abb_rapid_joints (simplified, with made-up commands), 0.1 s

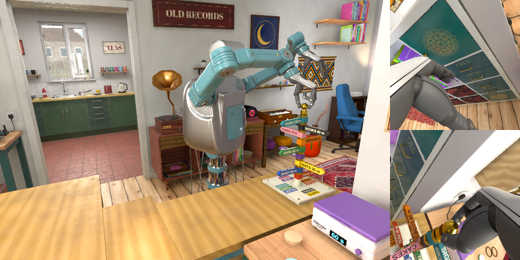R joints 130 33 -106 103 86 -72 68, 512 -122 387, 0 0 -100, 100 4 0, 12, tips 16 28 124, 15 65 125, 7 45 63. L joints 125 48 -77 101 87 -99 52, 468 229 495, 0 0 -100, -100 0 0, 96, tips 15 12 123, 21 -106 124, 4 -106 125. Torso joints 384. Base. Camera 716 -1180 559, -58 77 -26, 80 59 -3
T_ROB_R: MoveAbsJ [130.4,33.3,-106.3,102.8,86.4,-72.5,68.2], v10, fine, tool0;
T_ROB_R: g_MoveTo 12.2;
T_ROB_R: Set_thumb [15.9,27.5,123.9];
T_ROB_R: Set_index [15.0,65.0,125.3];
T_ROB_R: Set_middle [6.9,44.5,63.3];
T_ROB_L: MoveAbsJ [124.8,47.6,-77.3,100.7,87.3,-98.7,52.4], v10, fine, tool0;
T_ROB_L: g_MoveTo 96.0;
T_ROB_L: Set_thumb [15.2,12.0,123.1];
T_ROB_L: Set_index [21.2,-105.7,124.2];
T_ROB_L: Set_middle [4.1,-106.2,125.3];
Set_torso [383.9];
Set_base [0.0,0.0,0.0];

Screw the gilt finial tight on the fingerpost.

T_ROB_R: MoveAbsJ [132.8,24.1,-109.4,98.1,87.3,-85.6,93.8], v400, fine, tool0;
T_ROB_R: g_MoveTo 0.0;
T_ROB_R: Set_thumb [17.2,47.8,117.2];
T_ROB_R: Set_index [19.4,42.4,116.5];
T_ROB_R: Set_middle [6.9,44.1,63.8];
T_ROB_L: MoveAbsJ [124.8,47.7,-77.3,100.8,87.3,-98.7,52.4], v10, fine, tool0;
